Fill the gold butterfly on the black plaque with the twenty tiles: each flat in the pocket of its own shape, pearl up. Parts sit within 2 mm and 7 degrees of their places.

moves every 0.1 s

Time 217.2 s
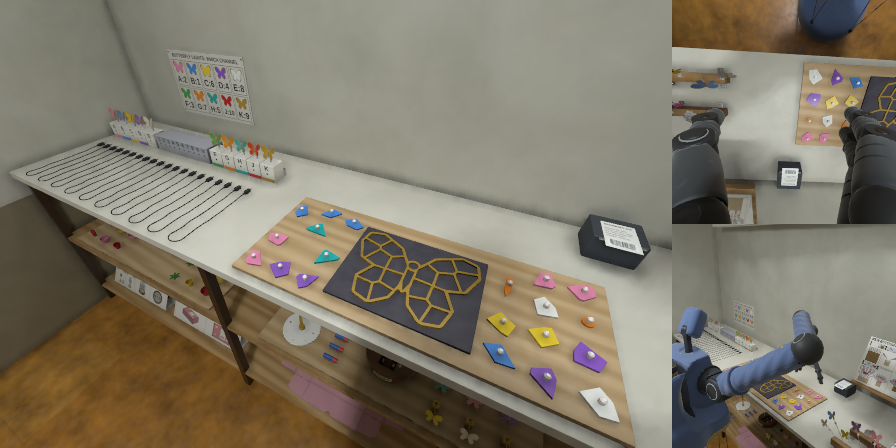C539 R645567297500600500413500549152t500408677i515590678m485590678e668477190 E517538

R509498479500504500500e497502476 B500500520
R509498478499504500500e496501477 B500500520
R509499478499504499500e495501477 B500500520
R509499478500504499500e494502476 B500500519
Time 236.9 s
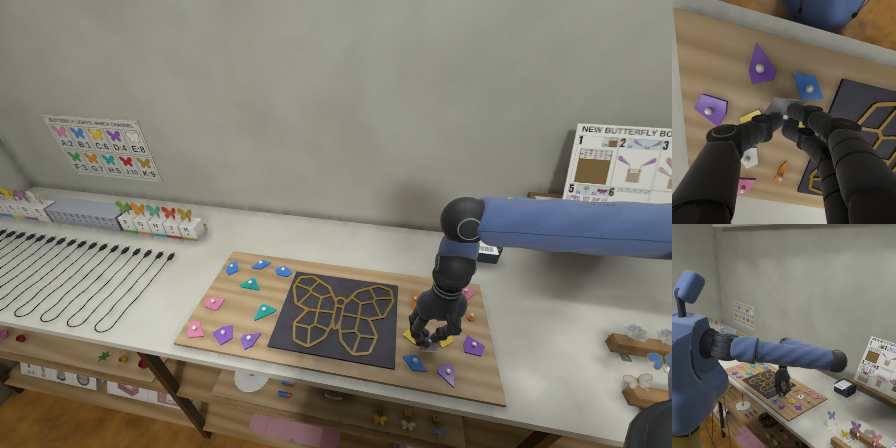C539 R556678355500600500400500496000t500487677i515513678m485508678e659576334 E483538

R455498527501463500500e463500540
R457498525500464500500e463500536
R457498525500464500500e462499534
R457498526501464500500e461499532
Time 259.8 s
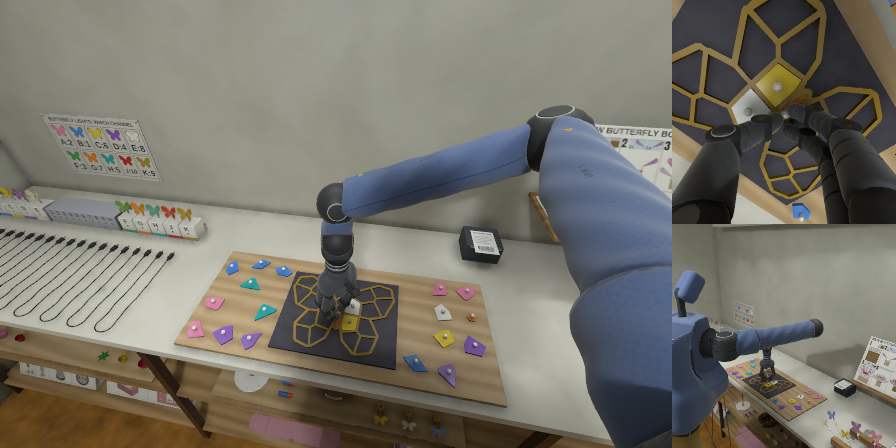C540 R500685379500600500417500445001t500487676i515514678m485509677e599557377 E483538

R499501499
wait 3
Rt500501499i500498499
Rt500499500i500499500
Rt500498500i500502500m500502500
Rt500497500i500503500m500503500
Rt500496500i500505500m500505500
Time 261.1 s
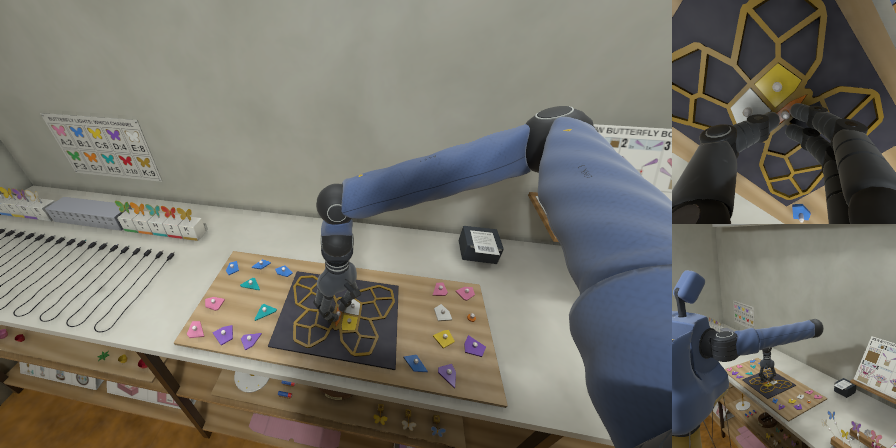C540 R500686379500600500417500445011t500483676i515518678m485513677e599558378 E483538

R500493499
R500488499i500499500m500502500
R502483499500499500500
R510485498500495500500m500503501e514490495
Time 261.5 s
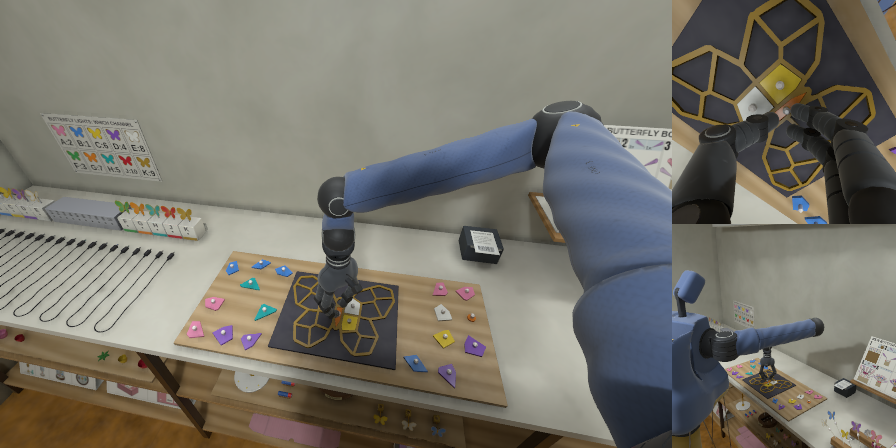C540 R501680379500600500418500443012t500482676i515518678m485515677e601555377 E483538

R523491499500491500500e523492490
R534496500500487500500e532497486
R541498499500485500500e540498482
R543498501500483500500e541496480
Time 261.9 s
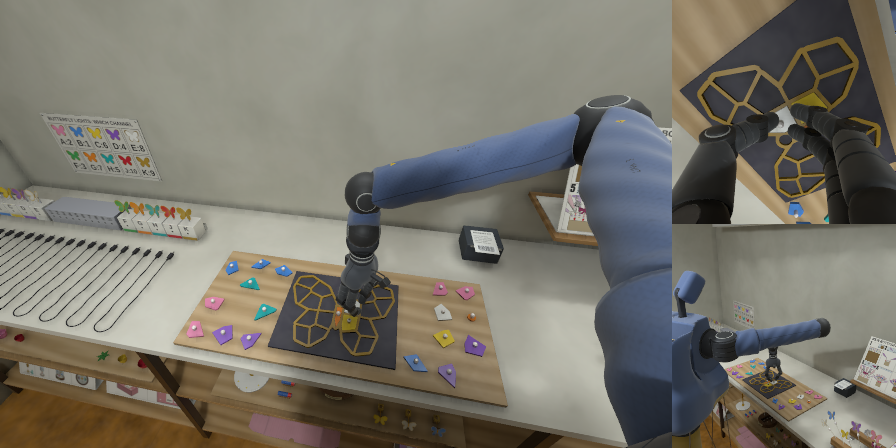C539 R517679379500600500431500428012t500482676i515517678m485516678e614551371 E483538

R543501499500483499500e540500479
R543498500500483499500e540500477
R544499500500483499500e540499475
R544499500500483500500e541499472
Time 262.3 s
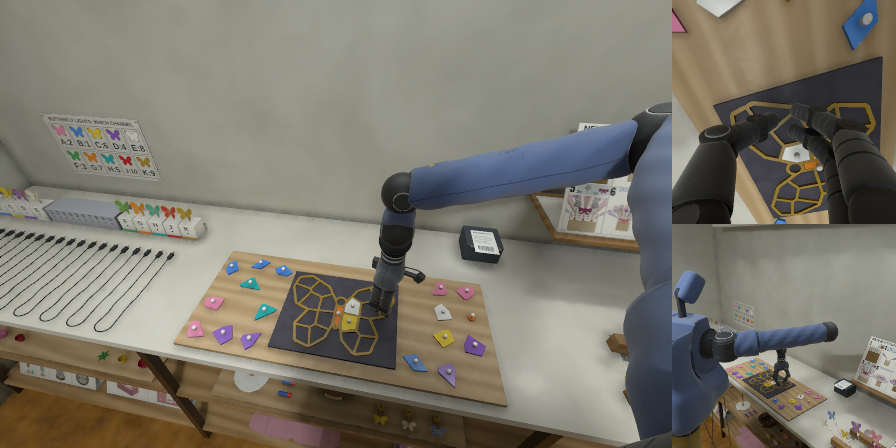C539 R536679380500600500453500412012t500482676i515517678m485516678e631551361 E483538

R544498500500483500500e539500471
R544498499500483499500e537500471
R544499499500483499500e535502470
R544499500500483499500e534501469
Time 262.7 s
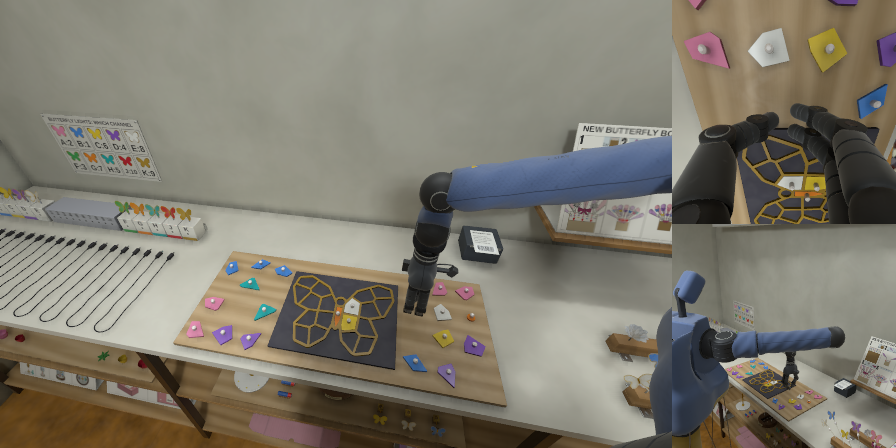C539 R556679380499600500477500403012t500482676i515517678m485516678e648551348 E483538

R543499500500484500500
R540498500500485500500
R535498499500486499500
R525499500501490499500
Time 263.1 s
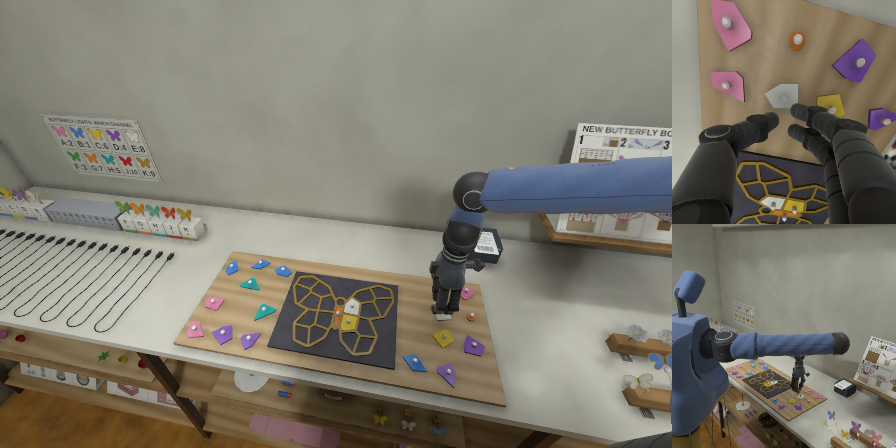C539 R573679381499600500500500400012t500482676i515517678m485516678e660552335 E483538

R513499500501495499500
R505498499500498499500
hold
hold
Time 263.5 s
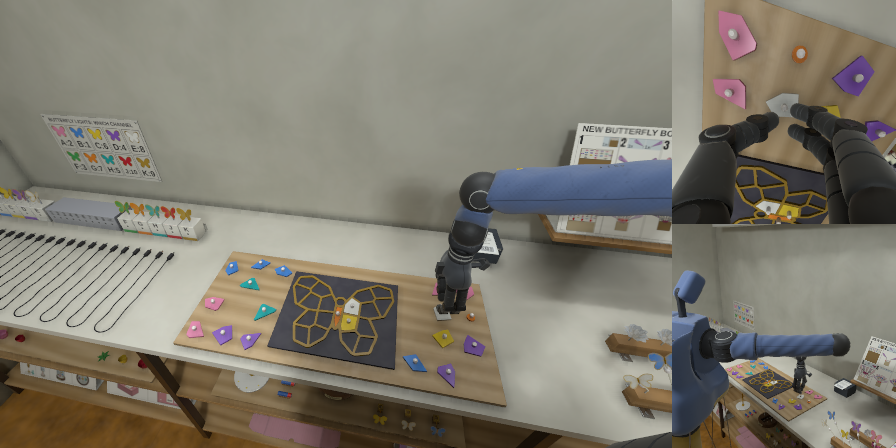C539 R575679381500600500503500400012t500482676i515517678m485516678e662553332 E483538

hold
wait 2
R499502499
R499507499
R499511499
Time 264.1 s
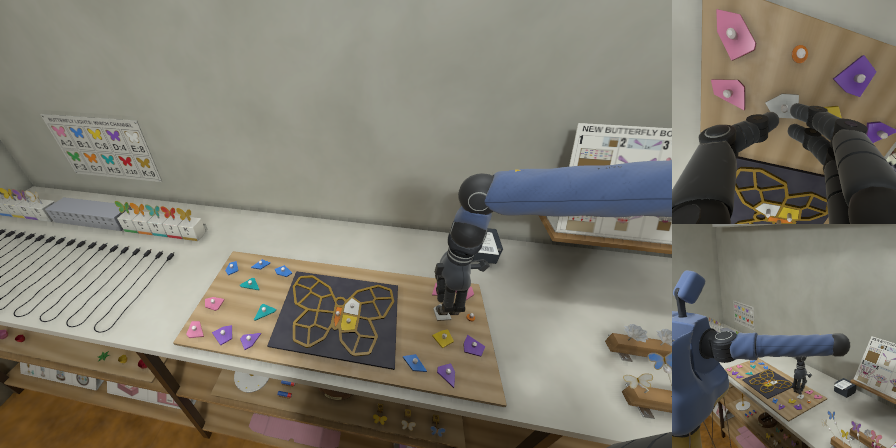C539 R575681381500600500502500400012t500482676i515517678m485516678e662553333 E483538

R499513499
R499512499e497502503
R499510499
R499505499
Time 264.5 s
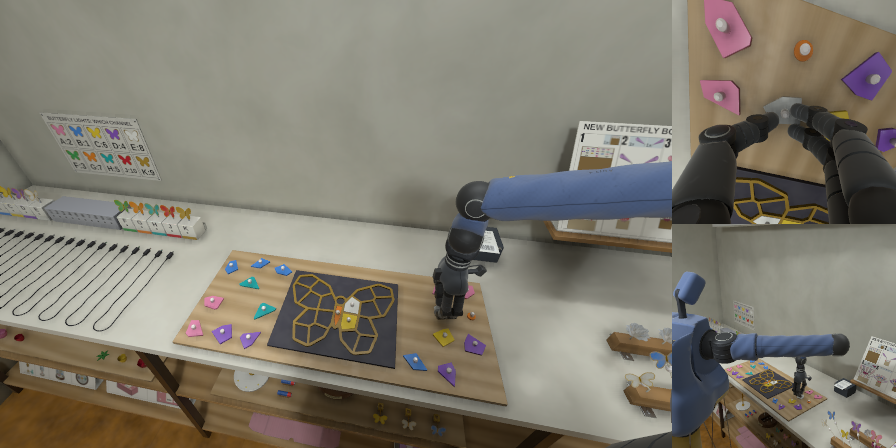C539 R575685381500600500503500400012t500482676i515517678m485516678e660553334 E483538

R500501499
hold
hold
Rt500503500i500496500m500496500
Rt500504500
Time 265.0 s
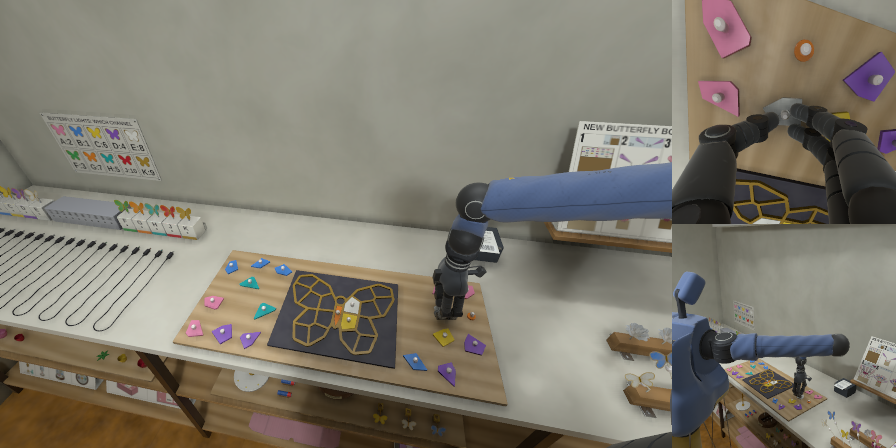C539 R575686381500600500502500400011t500482676i515517678m485516678e660553334 E483538

Ri500495500m500495500
Rt500504500i500495500m500495500
Rt500504500i500500501m500495500
Rt500499500i500501500m500495500
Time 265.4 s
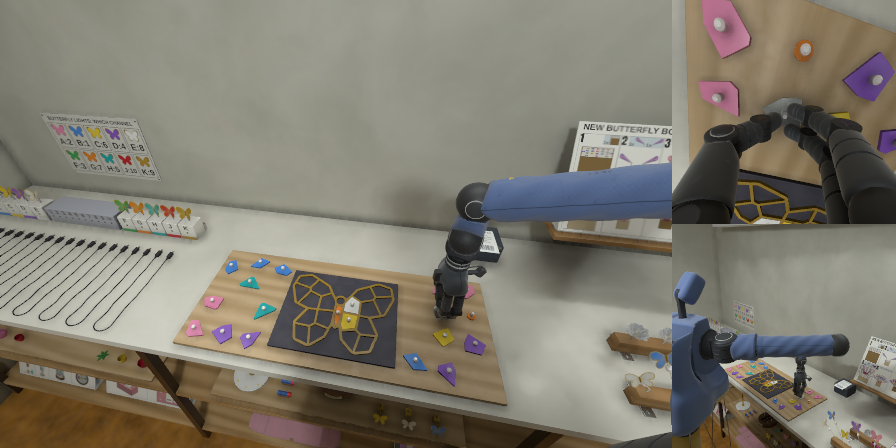C539 R575686381500600500502500400003t500486677i515513678m485510678e660553335 E483538

Rt500501499i500498499m500500499
R499500498t500502499i500497499m500501499
Ri500496499m500501499
hold
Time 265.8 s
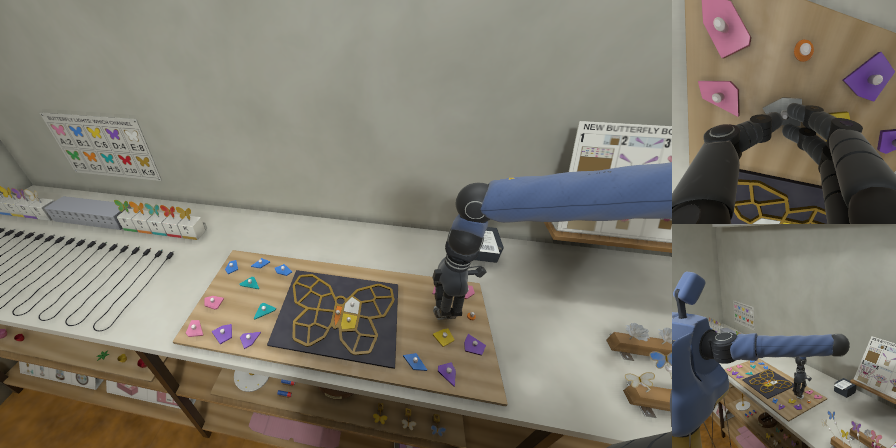C539 R575686381500600500502500400002t500486676i515513678m485509677e660553335 E483538

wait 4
R499499499
R499496499
R499491499
R497482499
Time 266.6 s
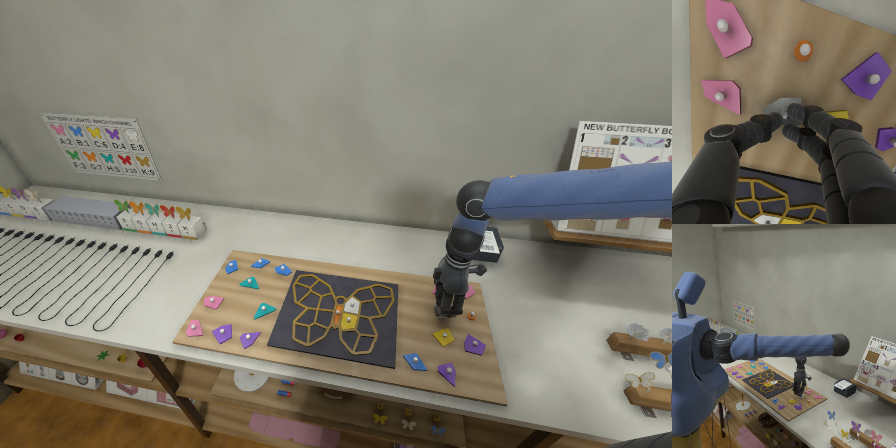C539 R575684381500600500502500400002t500486676i515513678m485509677e661553334 E483538

R493476499
R480480500500501500500
R466488502500503500500
R455495503500504500500e469493533
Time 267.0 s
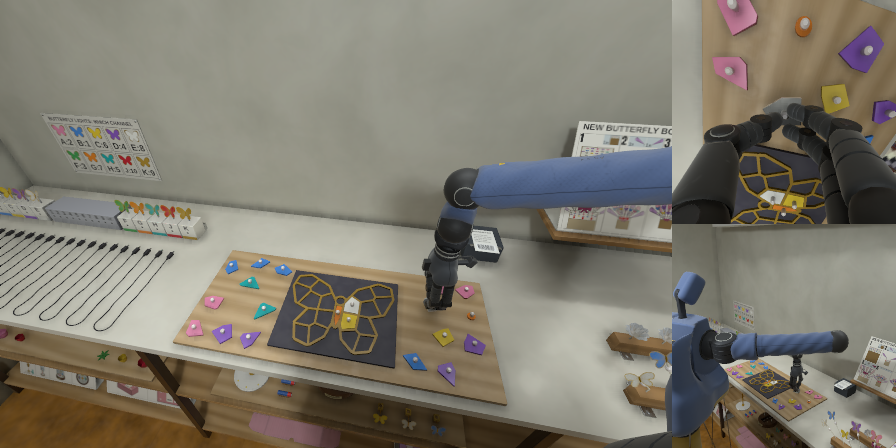C539 R564677382500600500499500400002t500486676i515513678m485509677e656550339 E483538

R450498504500504500500
R448497504500505500500
R450498502500505500500
R449498503500504500500e460497532
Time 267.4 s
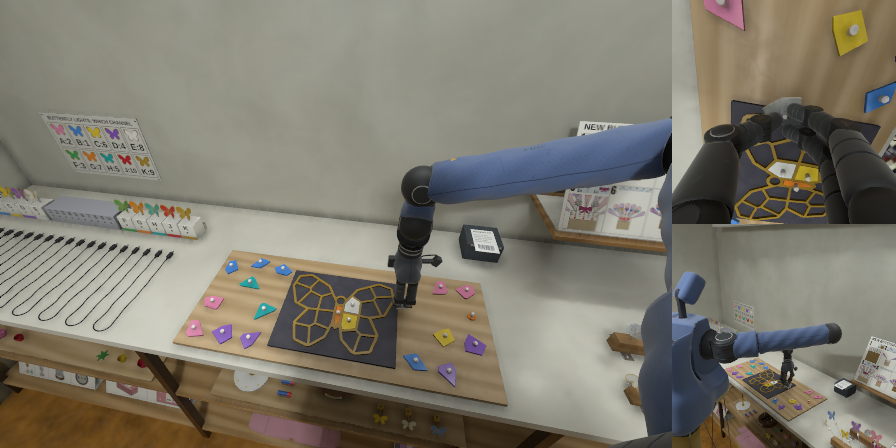C540 R542677384500600500492500400002t500486676i515513678m485509677e639548355 E483538

R449499503500504500500e459499530
R448498503500505501500e458500527
R449498503500505501500
R450497504500504500500
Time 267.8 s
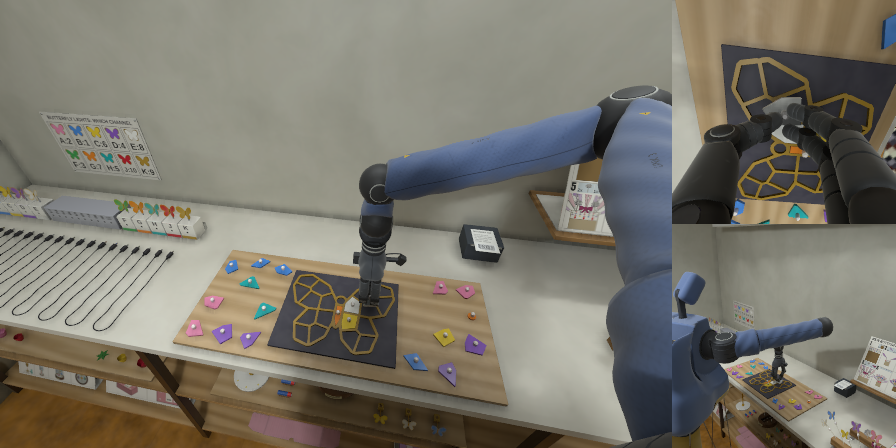C540 R520677386500600500485500401002t500486676i515513678m485509677e620547368 E483538

R449499503500504500500
R450499503501504501500e455501519
R452498502501504501500e459502516
R459498502501504501500e466504512
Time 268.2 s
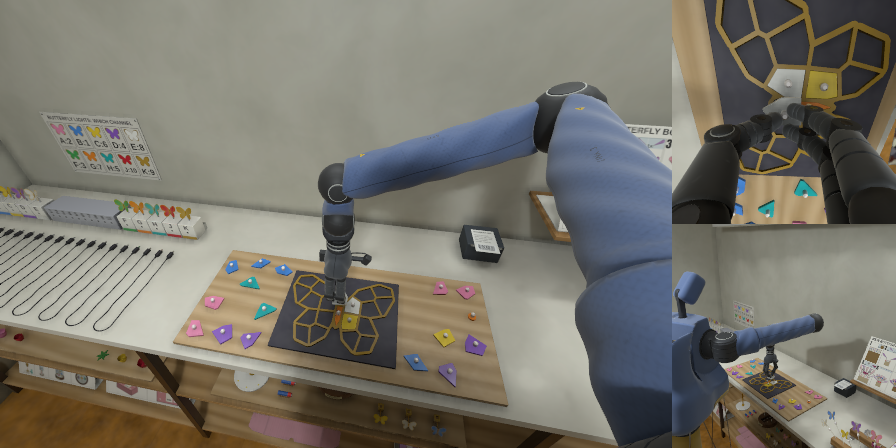C540 R499677387500600500479500402002t500486676i515513678m485509677e599548377 E483538

R470501501500503500500
R483505501
R492509500
R498510499501500501500
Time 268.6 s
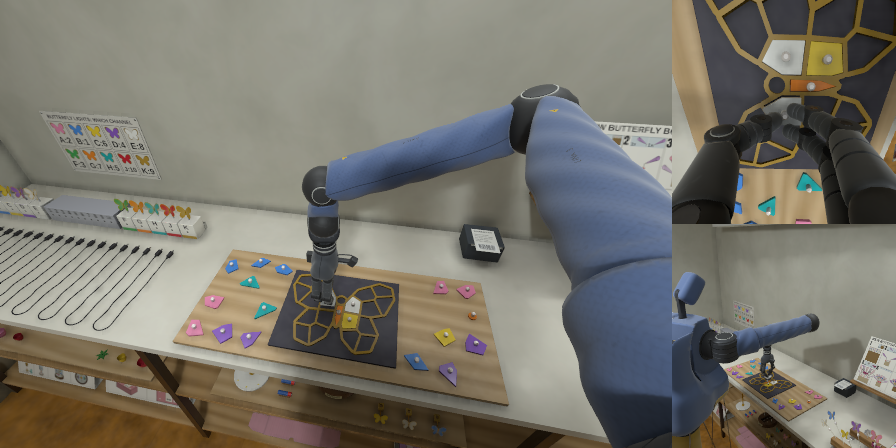C540 R492680388500600500477500403002t500486676i515513678m485509677e590549380 E483538

R499507499
hold
R499499498
hold
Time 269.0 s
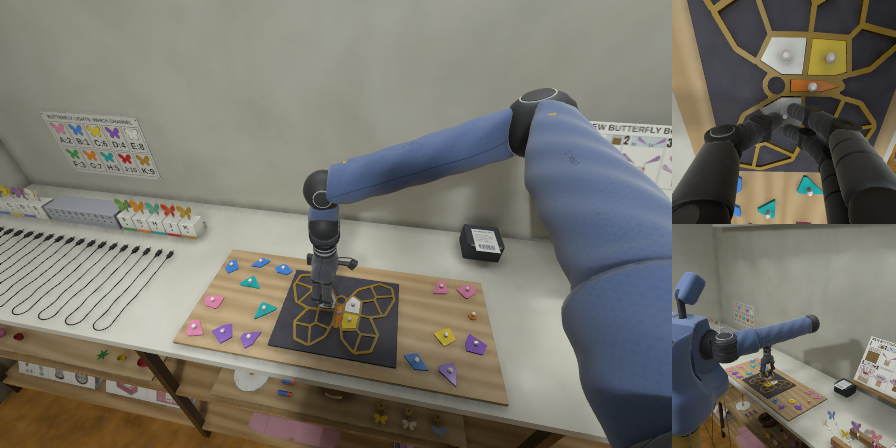C540 R492681388500600500477500403002t500486676i515513678m485509677e590551380 E483538

hold
hold
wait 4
R499499499500501500500
R499500499
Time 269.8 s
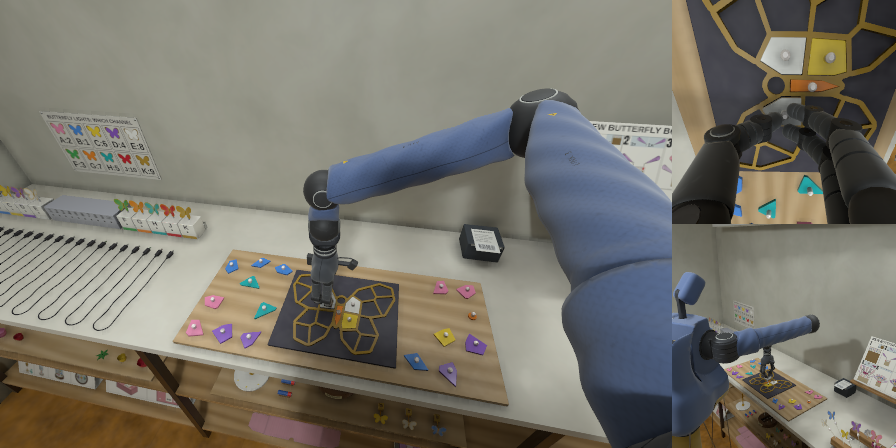C540 R492681388499600500476500403002t500486676i515513678m485509677e591551380 E483538

R500500499500501499500
R500500499
R499501499
R499502499
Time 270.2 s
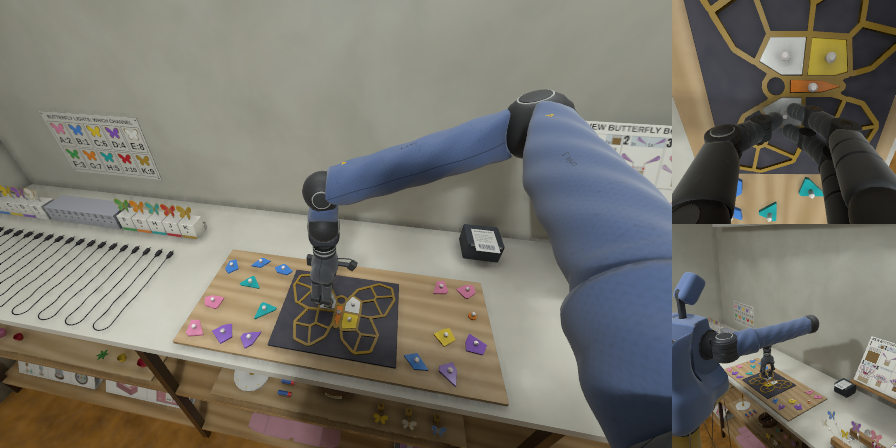C540 R492682388500600500476500403002t500486676i515513678m485509677e590552380 E483538

R499502499
R500502499
R500501499
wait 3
Ri500499499
Rt500501500i500500501
Rt500498500i500502500m500502500
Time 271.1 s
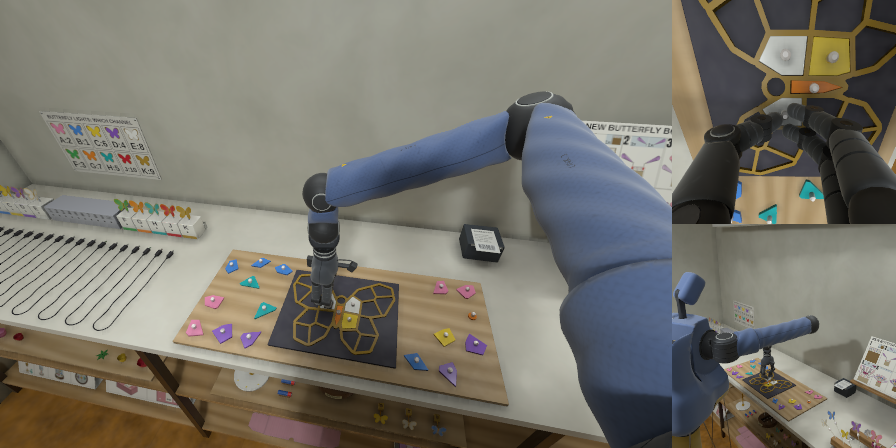C540 R492684388500600500476500403002t500486676i515513678m485509677e590553380 E483538

Rt500497500i500503500m500503500
Rt500496500i500504500m500504500
Ri500503500
Rt500499500
Ri500502500
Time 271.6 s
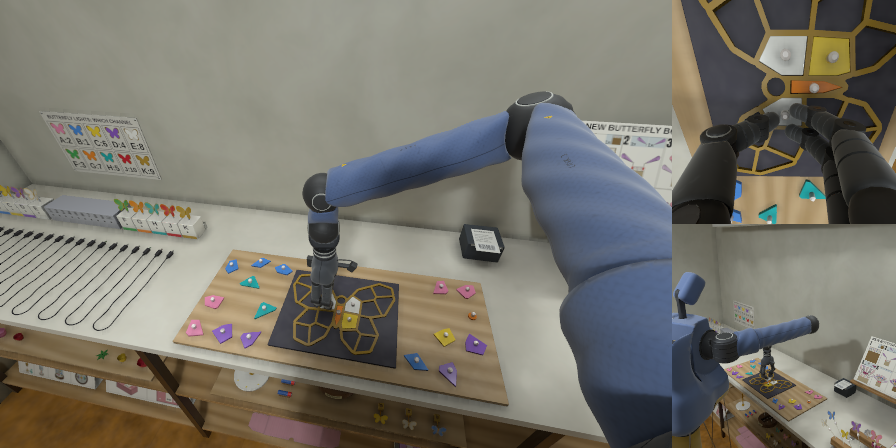C540 R492684388500600500476500403010t500483676i515516678m485512677e590553380 E483538

R499497499
R499493499
R498488498i500499500m500502500
R497483498500499500500t500499500i500499500m500503501
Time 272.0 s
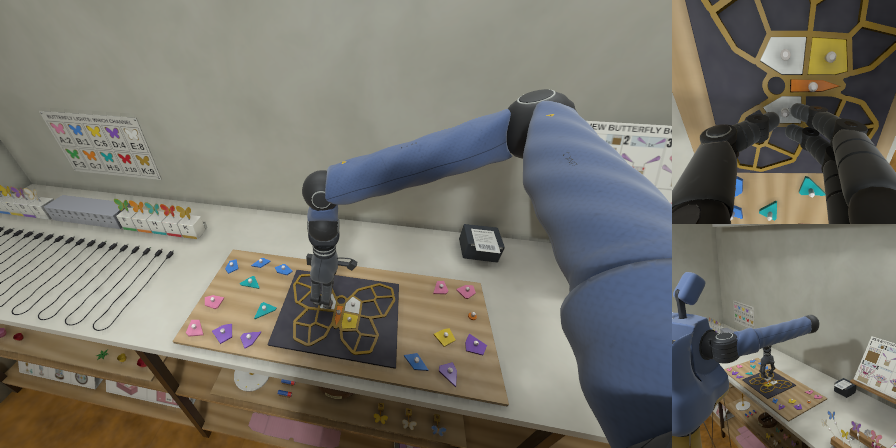C540 R492681388500600500476500403010t500483676i515518678m485513677e590551380 E483538

R489484497500496500500m500503501
R476490496500491500500e480494505
R464496494500487500500e466495508
R456498494500484500500m500501500
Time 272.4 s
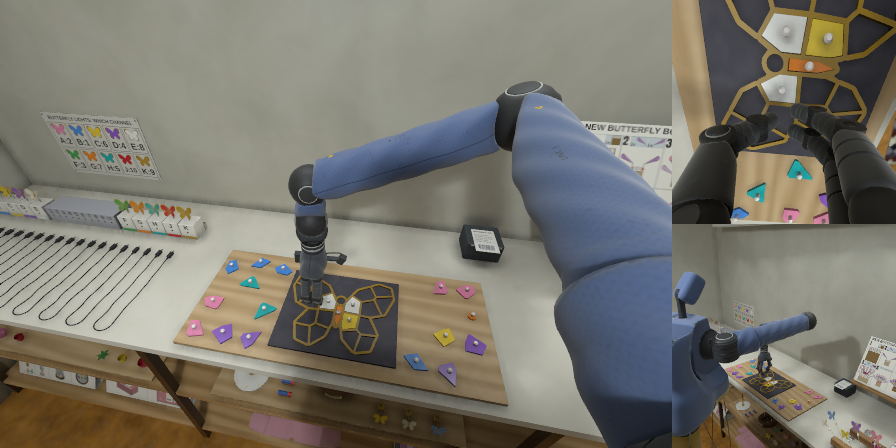C540 R482678387500600500488500401012t500482676i515517678m485516678e581549382 E483538

R453499493500483500500
R454499492500483500500
R455498493500483500500
R455498493501483500500e455498502
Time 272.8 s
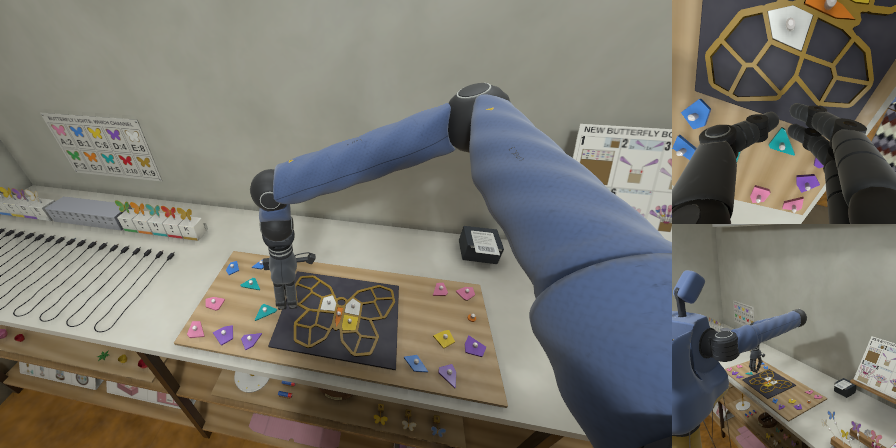C540 R463679384500600499514499401012t500482676i515517678m485516678e561550385 E483538

R457498493501485501500e458497500
R463498494500487501500
R474498496500490500500
R486499497500494500500
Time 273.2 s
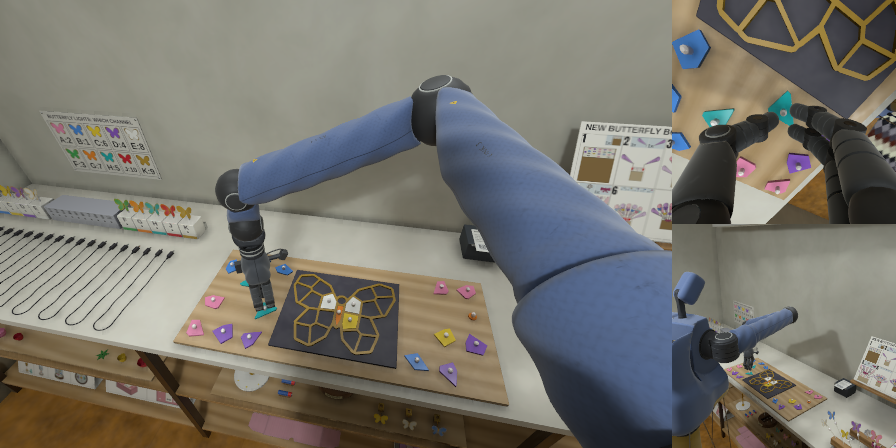C540 R447677383500600500534500406012t500482676i515517678m485516678e546547385 E483538

R494499498
R498499498
hold
hold
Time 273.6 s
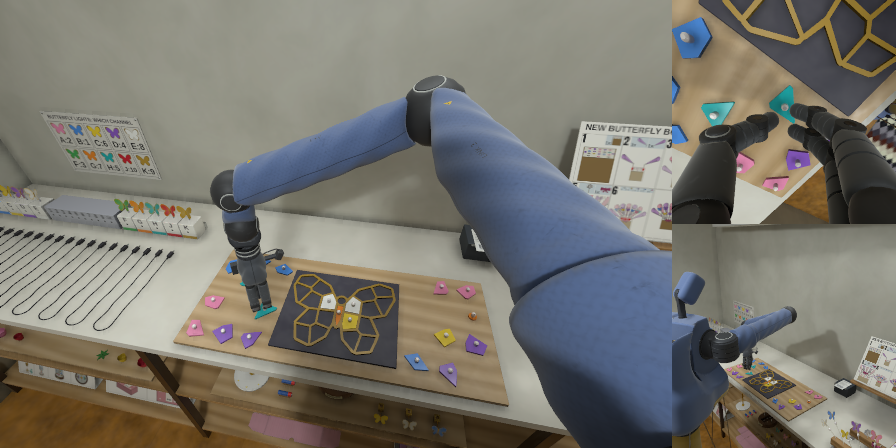C540 R445677382500600500536500407012t500482676i515517678m485516678e544547385 E483538

hold
hold
R499503499
R499507498
R499512498
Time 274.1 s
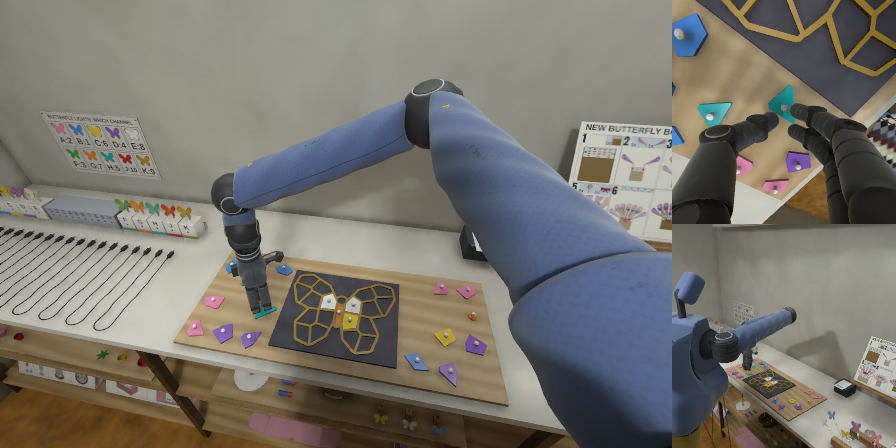C540 R445680382500600499536500407012t500482676i515517678m485516678e544548385 E483538

R499515499
R499514499e498509501
R500511499e499506501
R500506498
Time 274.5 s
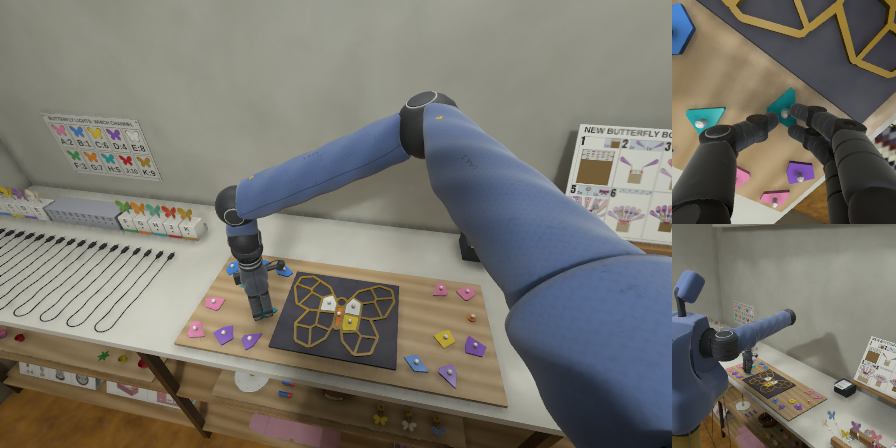C540 R445688382500600499536499407012t500482676i515517678m485516678e543553385 E483538

R499503498
hold
hold
Rt500503500i500496500m500497500
Rt500504500m500496500
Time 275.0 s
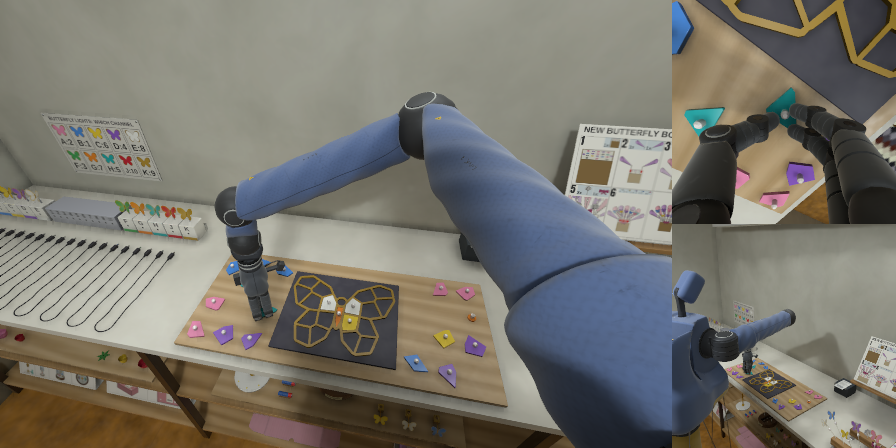C539 R445688382500600500536500407010t500483676i515515678m485515678e542554385 E483538

Ri500496500
Rt500504500i500501500m500496500
Rt500504500i500501500m500496500
Rm500496500
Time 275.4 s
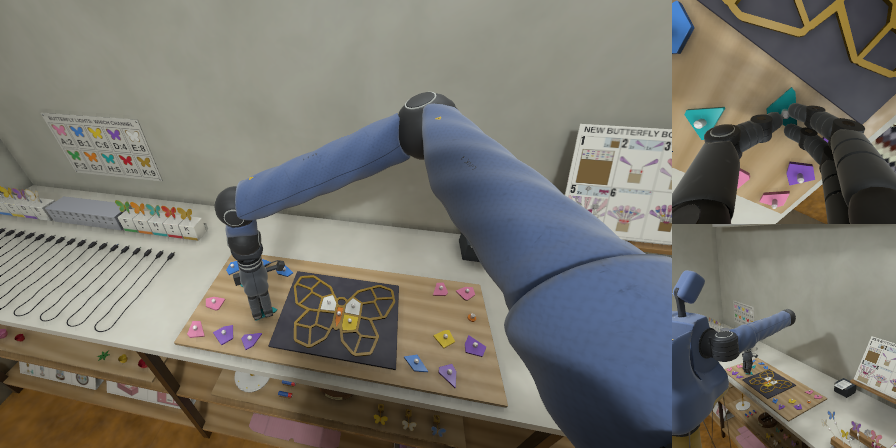C540 R445688382500600500536500407003t500487676i515515678m485510678e542554385 E483538

R500501498t500499500m500496500
Rt500501500i500498500m500500499
Rt500501499m500500499
R500500498t500502500
hold
R500499499
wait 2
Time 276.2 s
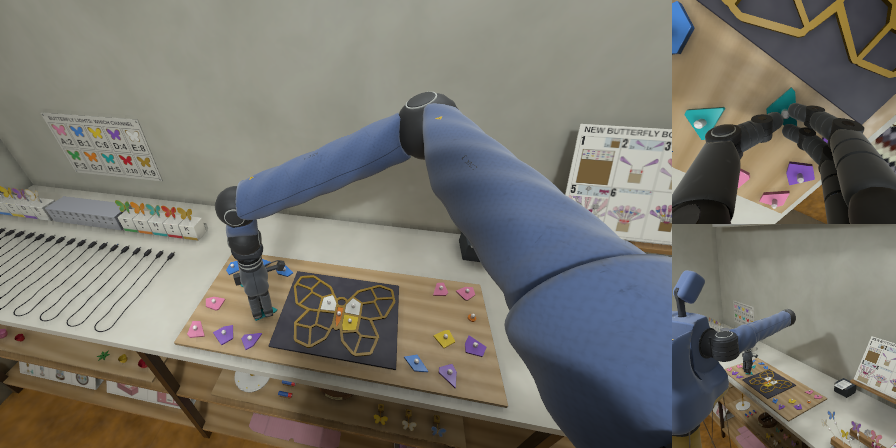C540 R445688382500600500536500407002t500487676i515515678m485509677e543554385 E483538

R499499498
R499496498
R500491498
R502482499t500502499i500497499
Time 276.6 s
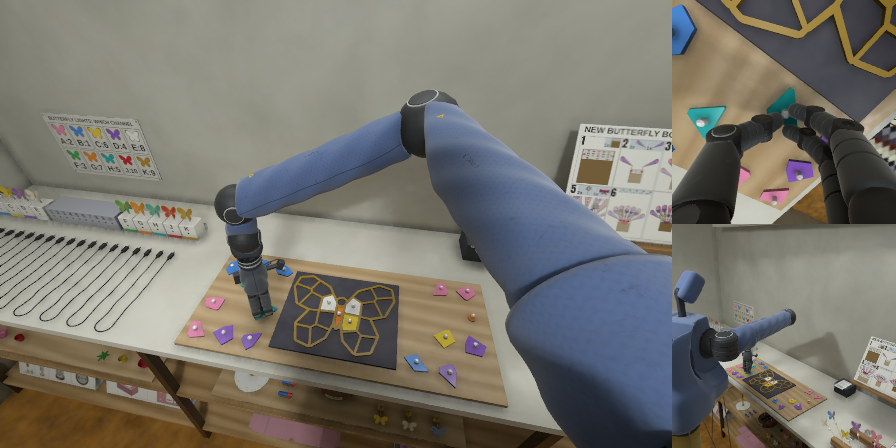C540 R446685382500600500536500407002t500488676i515515678m485509677e543553385 E483538

R505477499500499500500
R517481500500497500500
R531489500500496500500
R540494501500494500500e539492500
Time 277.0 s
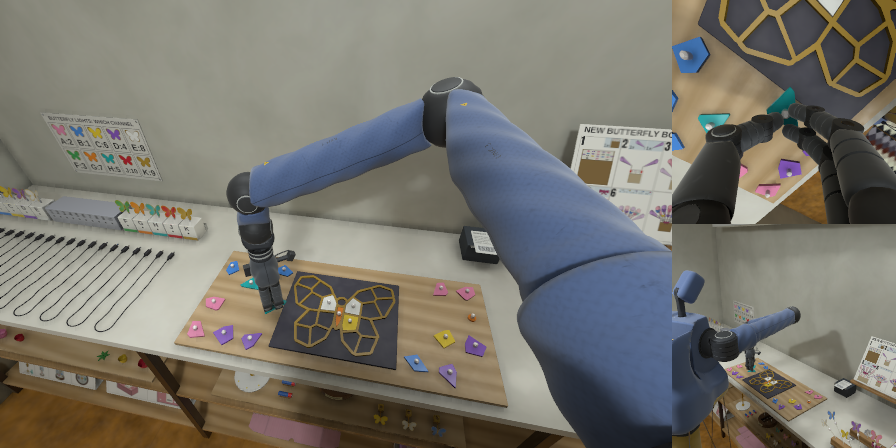C540 R455678382499600500540500408001t500488676i515515678m485509677e552548385 E483538

R546497501500493500500e540493498
R546499501500493499500e541494497
R546499501500494499500
R547499501500494499500
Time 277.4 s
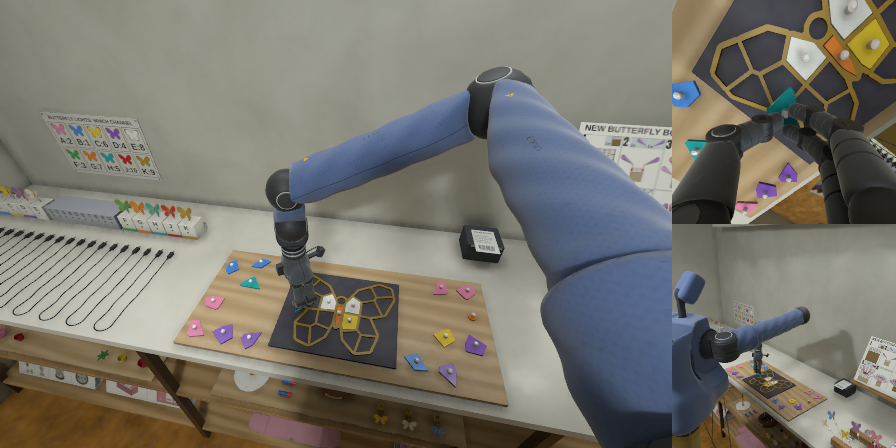C540 R476677383499600500549501413001t500488676i515515678m485509677e571543384 E483538

R546499501500493500500
R546499501499493500500e544496491
R547498501499493499500
R546498500500493499500
